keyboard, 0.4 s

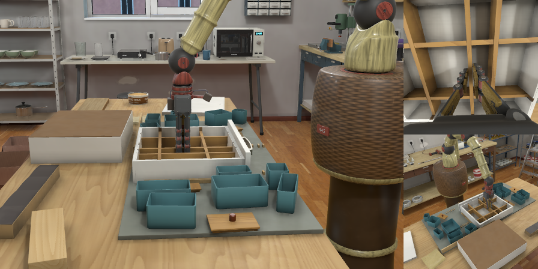R -59 443 1447, 0 100 1, 8 1 -100, 12. Base. Camera 509, 0 27 96, 100 0 0

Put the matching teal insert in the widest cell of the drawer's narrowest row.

> d1 r5 z12
